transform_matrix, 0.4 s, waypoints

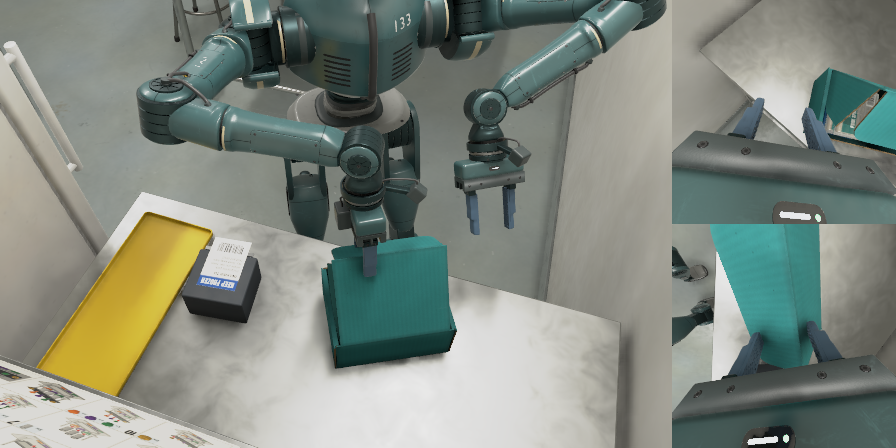R 491 -92 204, 21 0 -98, 98 -1 21, 62. L 465 150 188, 62 0 -79, 1 -100 1, 54. Base. Camera 1003 -238 1005, -59 11 -80, 20 98 -1
right matrix: 0.005 0.977 0.214 0.491 1.000 -0.005 0.000 -0.092 0.001 0.214 -0.977 0.204; gripper: 0.062
left matrix: 0.786 0.007 0.618 0.465 0.011 -1.000 -0.002 0.150 0.618 0.008 -0.786 0.188; gripper: 0.054
base: 0.000 0.000 0.000

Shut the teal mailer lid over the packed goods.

right matrix: 0.004 0.889 0.458 0.478 1.000 -0.006 0.004 -0.092 0.006 0.458 -0.889 0.182; gripper: 0.059
left matrix: 0.870 -0.006 0.493 0.458 -0.003 -1.000 -0.007 0.195 0.493 0.004 -0.870 0.192; gripper: 0.066
